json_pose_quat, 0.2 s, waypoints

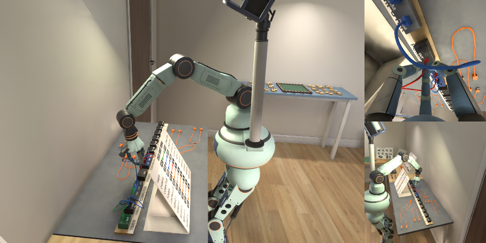R 473 244 98, -21 -12 -97, 59 -81 -3, 4, tips 0 -11 147, 8 4 146, -7 6 147. Base. Camera 201 1372 843, 6 -91 -41, -100 -8 4
{"arm": {"position": [0.473, 0.244, 0.098], "rotation": [0.022, 0.943, 0.309, -0.119], "gripper": 0.004, "thumb": [0.000, -0.011, 0.147], "index": [0.008, 0.004, 0.146], "middle": [-0.007, 0.006, 0.147]}, "base": [0.000, 0.000, 0.000]}

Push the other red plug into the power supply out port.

{"arm": {"position": [0.473, 0.245, 0.098], "gripper": 0.000, "thumb": [0.000, -0.008, 0.146], "index": [0.009, 0.005, 0.146], "middle": [-0.005, 0.003, 0.146]}}
